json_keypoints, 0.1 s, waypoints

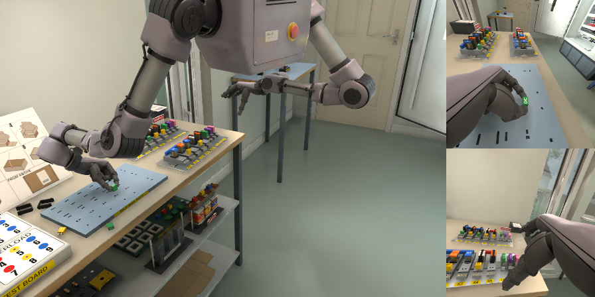R 317 -239 211, 45 38 -81, 89 -17 42, 96, tips 15 -12 123, 26 105 124, 5 106 125, -16 106 122, -40 102 103. L 358 319 51, -57 -19 -80, -44 89 10, 4, tips 13 -33 124, 22 -59 125, 5 -45 63, -12 -43 56, -28 -40 51. Base. Camera -611 725 655, 64 -63 -44, -71 -71 -3
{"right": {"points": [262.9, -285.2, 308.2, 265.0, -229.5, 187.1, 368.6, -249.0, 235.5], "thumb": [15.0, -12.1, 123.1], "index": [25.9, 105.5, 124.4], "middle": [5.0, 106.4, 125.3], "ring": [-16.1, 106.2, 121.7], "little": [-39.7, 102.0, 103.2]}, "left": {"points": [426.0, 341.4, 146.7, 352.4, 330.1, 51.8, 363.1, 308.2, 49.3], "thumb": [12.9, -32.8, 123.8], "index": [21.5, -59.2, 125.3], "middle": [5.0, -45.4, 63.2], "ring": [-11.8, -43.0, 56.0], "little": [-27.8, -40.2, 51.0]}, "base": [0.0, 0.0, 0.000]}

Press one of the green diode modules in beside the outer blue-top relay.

{"right": {"points": [262.4, -285.4, 308.0, 264.3, -229.6, 187.0, 368.0, -249.0, 235.2], "index": [25.9, 105.4, 124.4], "ring": [-16.1, 106.2, 121.8]}, "left": {"points": [426.5, 340.8, 140.5, 353.2, 328.0, 45.8, 361.9, 310.1, 43.6], "thumb": [15.9, -40.8, 121.8], "index": [20.5, -51.1, 122.3], "middle": [5.0, -45.4, 62.2], "ring": [-11.7, -43.1, 55.9], "little": [-27.3, -39.3, 51.8]}, "base": [-0.1, -0.5, 0.000]}
